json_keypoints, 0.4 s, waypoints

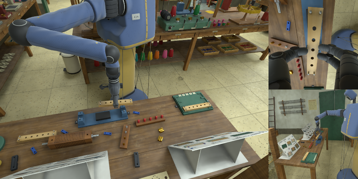R 508 -484 144, 1 -1 -100, -87 49 -1, 28, tips 0 -27 159, 15 23 160, -15 23 161. Base. Camera 1099 -800 880, -57 45 -68, 60 80 2
{"arm": {"points": [506.7, -482.9, 263.7, 528.5, -495.4, 143.9, 486.7, -472.1, 143.4], "thumb": [0.0, -27.0, 159.0], "index": [15.2, 23.5, 160.2], "middle": [-15.2, 23.4, 160.5]}, "base": [0.0, 0.0, 0.000]}

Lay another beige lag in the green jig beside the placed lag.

{"arm": {"points": [573.9, -343.1, 261.8, 589.9, -350.1, 141.9, 560.4, -334.7, 141.7], "thumb": [0.0, -21.8, 156.7], "index": [15.2, 19.5, 159.2], "middle": [-15.2, 18.9, 158.9]}, "base": [-0.1, 0.1, 0.000]}
